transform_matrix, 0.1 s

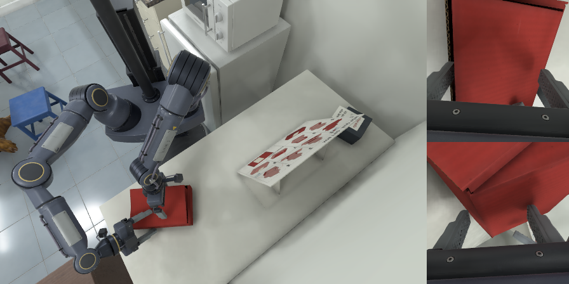R 555 -59 78, -38 76 -53, -75 8 65, 75. L 492 6 99, 24 -3 -97, 96 -11 24, 110. Base. Camera 670 210 920, -41 3 -91, 21 97 -6
right matrix: -0.538 -0.755 -0.376 0.555 -0.645 0.082 0.760 -0.059 -0.542 0.651 -0.531 0.078; gripper: 0.075
left matrix: 0.112 0.965 0.238 0.492 0.994 -0.109 -0.025 0.006 0.001 0.239 -0.971 0.099; gripper: 0.110
base: 0.000 0.000 0.000

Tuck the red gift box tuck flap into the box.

right matrix: -0.531 -0.761 -0.372 0.554 -0.651 0.086 0.754 -0.059 -0.542 0.643 -0.541 0.067
left matrix: 0.112 0.958 0.264 0.487 0.994 -0.108 -0.030 0.007 0.000 0.266 -0.964 0.104
